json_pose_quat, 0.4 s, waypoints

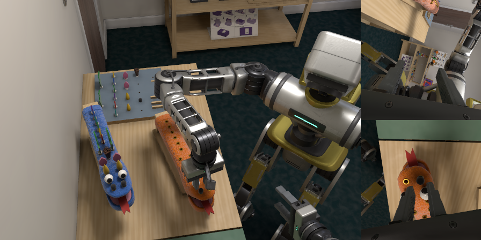R 428 -154 191, 0 0 -100, 89 -46 0, 22. L 329 57 202, -44 -84 -31, -15 -27 95, 56. Base. Camera 887 134 1107, -51 -41 -76, -63 78 1
{"right": {"position": [0.428, -0.154, 0.191], "rotation": [0.000, -0.856, -0.517, 0.000], "gripper": 0.022}, "left": {"position": [0.329, 0.057, 0.202], "rotation": [0.573, 0.784, -0.196, -0.139], "gripper": 0.056}, "base": [0.000, 0.000, 0.000]}

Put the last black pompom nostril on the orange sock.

{"right": {"position": [0.358, -0.299, 0.207], "rotation": [-0.002, -0.872, -0.489, 0.003]}, "left": {"position": [0.328, 0.057, 0.202]}}
